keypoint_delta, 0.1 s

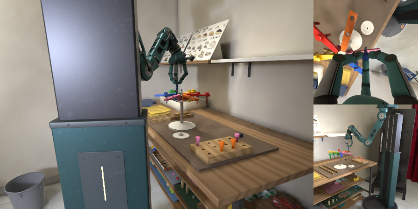R 106 91 976, -4 100 -2, -96 -4 -26, 14, tips 0 -16 151, 13 8 151, -13 7 151. Base. Camera 401, -1 21 98, 100 3 0

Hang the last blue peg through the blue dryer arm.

R465489537488499502516501506t500511495i485491492m515491491 B500500500
